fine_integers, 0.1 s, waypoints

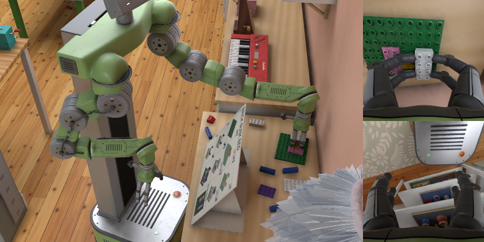R 159 -166 648, 0 0 -100, 0 100 0, 126, tips 18 -74 147, 18 74 147, -18 74 147, -18 -74 147. L 673 267 735, -1 2 -100, -10 99 2, 26, tips 18 21 129, 18 -21 129, -18 -21 129, -18 21 129. Base. Camera 767 -1161 2109, -30 67 -68, 92 40 -2
15894,-16599,64810,4,31378,0,12610,1842,-7387,14666,1842,7367,14672,-1842,7367,14672,-1842,-7369,14671,67348,26730,73525,1624,-31331,-300,2632,1841,2142,12894,1842,-2090,12861,-1842,-2136,12874,-1842,2080,12877,0,0,0

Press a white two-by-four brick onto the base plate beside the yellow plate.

15906,-16529,64814,-8,31431,-23,12610,1842,-7381,14668,1842,7362,14674,-1842,7362,14674,-1842,-7362,14674,67297,26742,72928,1628,-31320,-297,1157,1840,456,11916,1842,517,11272,-1842,567,11181,-1842,-609,11191,-18,-6,2
